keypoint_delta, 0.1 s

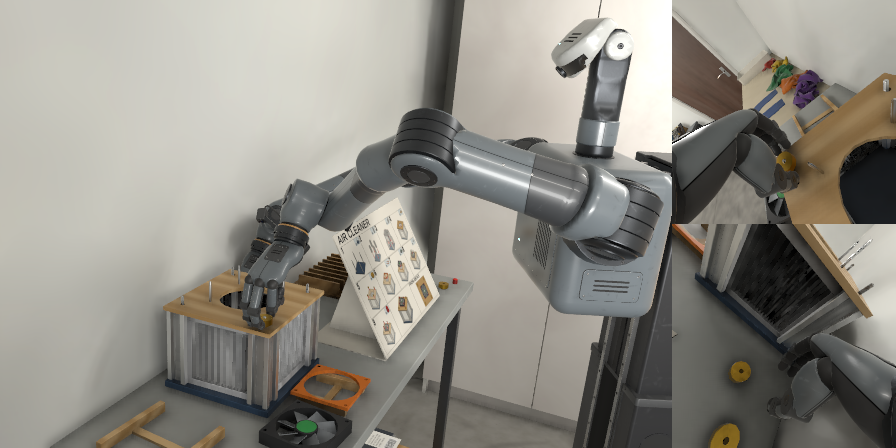R -164 651 1392, -8 99 11, -43 7 -90, 43, tips 17 17 124, 26 77 125, 6 77 124, -13 40 67. L -102 502 1057, 0 100 0, 44 0 90, 35, tips 17 -21 124, 26 -72 124, 6 -73 125, -13 -40 66. Base. Camera 697, 2 29 96, 100 -6 0

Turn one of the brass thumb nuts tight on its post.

R500500500502500504498500496t500500500i500500500m500499500r500500500 L500500500499500496502500504t500497500i500502500m500503500r500500500 B500500500
